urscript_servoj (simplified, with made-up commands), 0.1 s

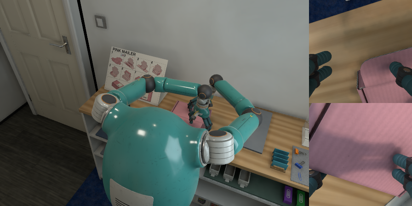R joints 74 34 -58 75 85 -78 -80, 525 -30 891, -2 33 -94, -64 72 26, 90, tips 0 -55 146, 12 52 147, -12 53 147. L joints 84 15 -67 93 77 -98 -17, 359 -87 919, 0 2 -100, 32 95 1, 81, tips 0 50 145, 12 -48 146, -12 -48 146. Torso joints 487. Base. Camera -584 -287 1890, 68 33 -65, 43 -90 -1
right: servoj([1.2883, 0.5884, -1.0198, 1.3031, 1.4866, -1.3633, -1.3900])
right: rq_move(73)
right: set_thumb([0.000, -0.055, 0.146])
right: set_index([0.012, 0.052, 0.147])
right: set_middle([-0.012, 0.053, 0.147])
left: servoj([1.4645, 0.2590, -1.1630, 1.6154, 1.3426, -1.7060, -0.3040])
left: rq_move(92)
left: set_thumb([0.000, 0.050, 0.145])
left: set_index([0.012, -0.048, 0.146])
left: set_middle([-0.012, -0.048, 0.146])
set_torso([0.487])
set_base([0.000, 0.000, 0.0000])

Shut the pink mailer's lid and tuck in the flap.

right: servoj([1.2880, 0.5894, -1.0218, 1.3078, 1.4816, -1.3614, -1.3863])
right: rq_move(76)
right: set_thumb([0.000, -0.054, 0.146])
right: set_index([0.012, 0.051, 0.147])
left: servoj([1.4240, 0.2499, -1.2020, 1.6056, 1.2945, -1.6660, -0.3131])
left: rq_move(91)
left: set_index([0.012, -0.048, 0.147])
left: set_middle([-0.012, -0.049, 0.146])
set_base([0.000, 0.000, -0.0003])
